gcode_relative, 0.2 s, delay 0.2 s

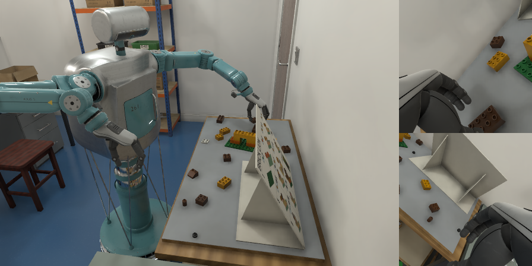R 373 -370 226, 0 0 -100, 97 26 0, 43, tips 15 18 125, 21 76 125, 4 76 125. L 572 367 81, 0 0 -100, -100 -7 0, 43, tips 15 -18 124, 21 -76 125, 4 -76 125. Base. Camera 855 -857 659, -40 79 -47, 90 43 -4

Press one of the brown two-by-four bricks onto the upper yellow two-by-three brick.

T2 G91 G1 X0.9 Y0.1 Z-8.2 A0.0 B0.0 C0.0 S42.8
